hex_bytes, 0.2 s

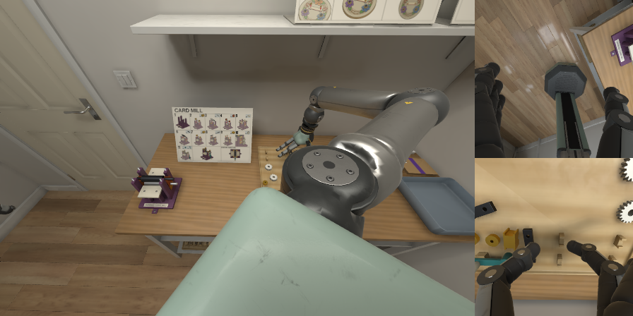R 315 604 577, -2 100 0, -99 -2 -11, 34, tips 0 -27 145, 23 102 129, 0 25 146, -23 100 132. L -551 328 85, 0 100 0, 59 0 81, 126, tips 0 76 145, 23 -74 147, 0 -74 147, -23 -74 147. Base. Head -54 48. Camera 700, 0 75 67, 100 0 0

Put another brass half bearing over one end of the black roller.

75F57F7EA7ED7EF940BB6800800800800800800800800800800800800800800800800800800000800800800800800800800800800800800800800800800800800
